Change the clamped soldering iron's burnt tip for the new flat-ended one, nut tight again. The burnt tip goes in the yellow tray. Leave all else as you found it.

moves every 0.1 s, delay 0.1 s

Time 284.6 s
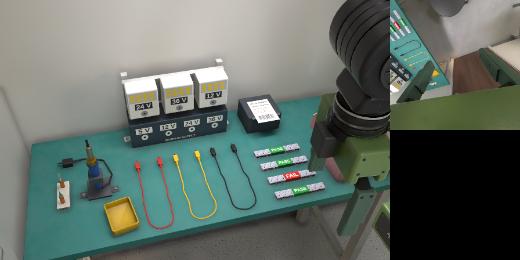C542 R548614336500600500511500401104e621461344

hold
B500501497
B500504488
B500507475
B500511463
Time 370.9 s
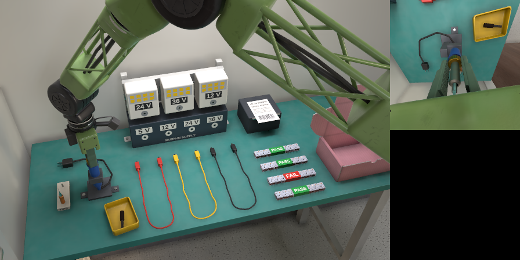C542 R429702436500600500536500407027e502557398

R500500500500540500500
R500500500500541500500
R500500500500541500500
R500500501500540500500
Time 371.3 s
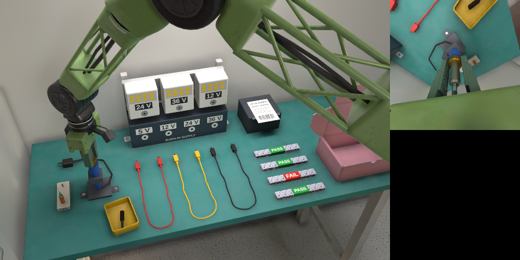C542 R429702436500600500475500403027e502557398

R500500501500540500500
R500500500500541500500
R500500500500541500500
R500500500500540500500
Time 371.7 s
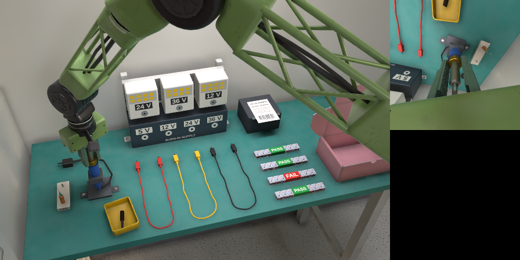C542 R429702436500600500423500436027e502557398

R500500501500540500500
R500500501500541500500
R500500501500541500500
R500500501500540500500
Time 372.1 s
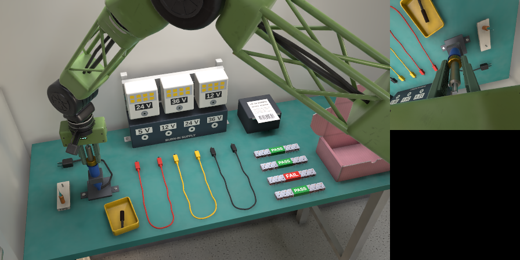C542 R429702436500600500400500493027e502557398

R500500501500539500500
R500500501500539500500
R500500500500539500500
R499500499501539500500
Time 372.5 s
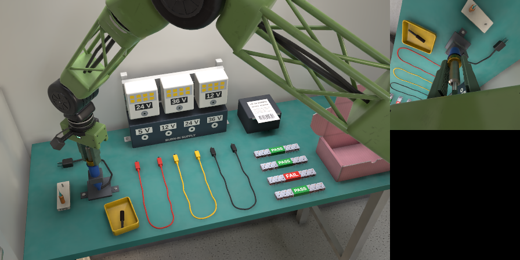C542 R429702436500600500414500551026e502557398

R499500500501540500500
R499500500500540500500
R500500501500538501500
R500500500500535501500
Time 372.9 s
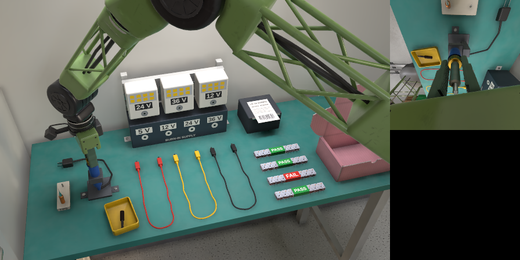C542 R429702436500600500457500590027e502557398

R500500500500528500500
R500500500500520500500
R500500500500511500500
hold
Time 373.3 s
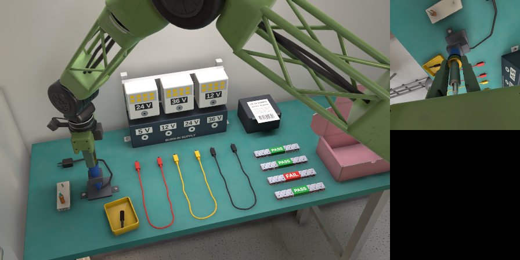C542 R429702436500600500492500600027e502557398

R500500501500501500500
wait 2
R499500500500508500500
R499500500500515500500
R500500501500511500500
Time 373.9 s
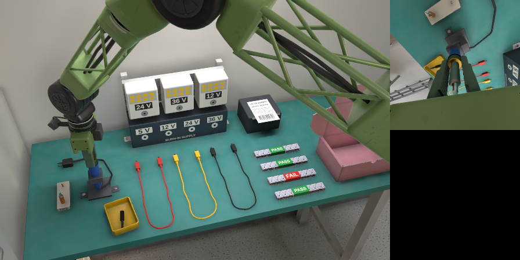C542 R429702436500600500499500600027e502557398

hold
hold
R500500500500500500519
hold
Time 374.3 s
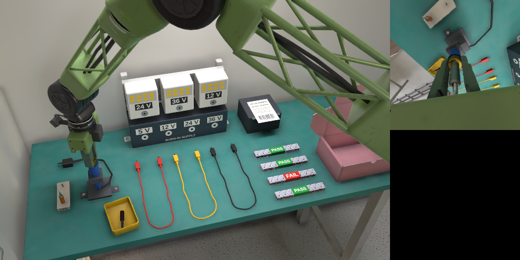C542 R429702436500600500508500600026e502557398

hold
hold
hold
hold
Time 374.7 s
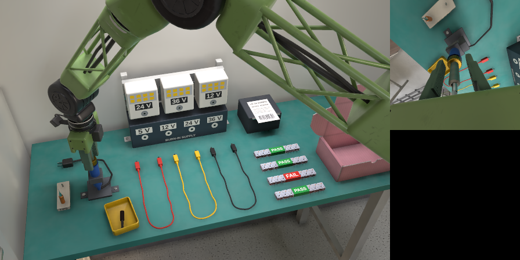C542 R429702436500600500508500600045e502557398

R500498500
R500488500
R500476500
R500461500
R500452500
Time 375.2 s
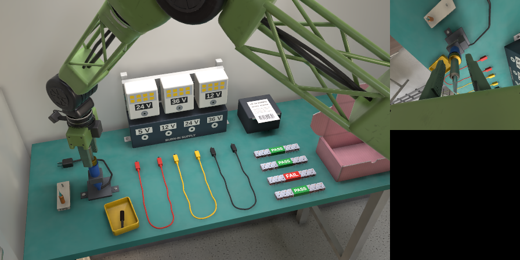C542 R429697436500600500508500600045e504554397

R500451500
R500456500
R500465500
R500473500
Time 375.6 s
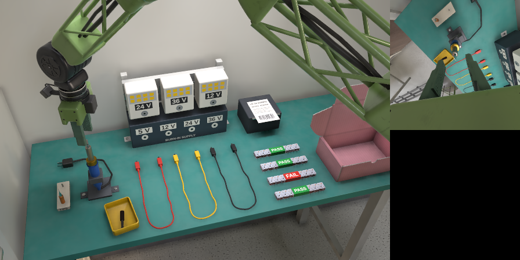C542 R429676436500600500508500600045e510541394

R500484500
R500493500
R500497500
hold
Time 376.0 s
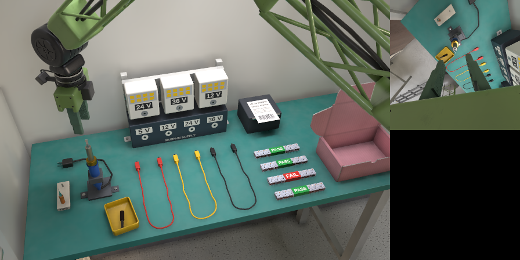C542 R429668436500600500508500600045e512537392

hold
hold
hold
hold
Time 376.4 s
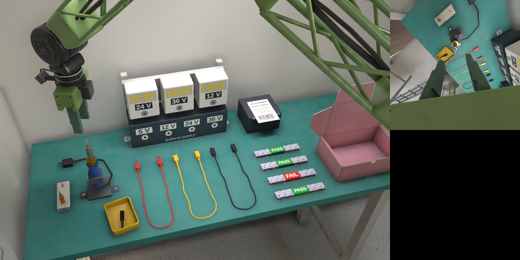C542 R429667436500600500508500600045e513537392

hold
hold
hold
hold
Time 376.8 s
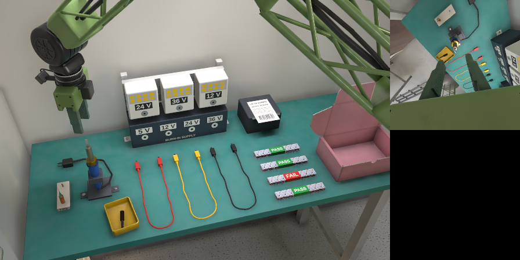C542 R429667436500600500508500600045e513537392

done
